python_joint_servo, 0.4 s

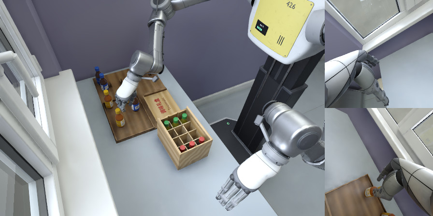R joints 57 44 -79 93 33 -49 50, 716 -147 172, 6 -13 -99, 88 47 -1, 14, tips 15 29 134, 16 72 135, 7 47 80, -11 43 71. L joints 16 37 2 126 28 -102 30, 566 411 332, 0 0 -100, -98 -17 0, 104, tips 9 10 133, 25 -112 135, 7 -113 135, -11 -113 131. Torso joints 842. Base. Camera 867 538 964, -28 -58 -76, -90 43 0
right.servo_j([0.993, 0.770, -1.382, 1.620, 0.572, -0.848, 0.877])
right.gripper.move(0.014)
right.move_thumb(0.015, 0.029, 0.134)
right.move_index(0.016, 0.072, 0.135)
right.move_middle(0.007, 0.047, 0.080)
right.move_ring(-0.011, 0.043, 0.071)
left.servo_j([0.284, 0.644, 0.035, 2.199, 0.482, -1.789, 0.530])
left.gripper.move(0.104)
left.move_thumb(0.009, 0.010, 0.133)
left.move_index(0.025, -0.112, 0.135)
left.move_middle(0.007, -0.113, 0.135)
left.move_ring(-0.011, -0.113, 0.131)
torso.move(0.842)
base.move(0.000, 0.000, 0.000)

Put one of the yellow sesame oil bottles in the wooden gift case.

right.servo_j([1.023, 0.757, -1.392, 1.484, 0.643, -0.760, 0.767])
right.move_middle(0.007, 0.046, 0.080)
left.servo_j([0.284, 0.644, 0.036, 2.201, 0.483, -1.790, 0.530])
